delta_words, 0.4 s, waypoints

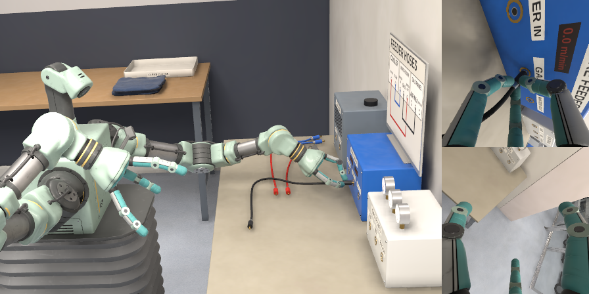R -160 529 1107, 78 62 3, 21 -23 -95, 142, tips 0 -82 147, 71 41 147, -71 41 147. L 329 816 1733, 79 58 -21, 61 -74 27, 8, tips 0 15 145, 10 -5 145, -8 -5 145. Base. Camera 880, -2 36 93, 100 6 0

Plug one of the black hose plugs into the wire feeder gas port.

R right 0 tipaway 0 L right 15 near 1 tipaway 0 open 1t500483491i475514481m524514481 B500500500
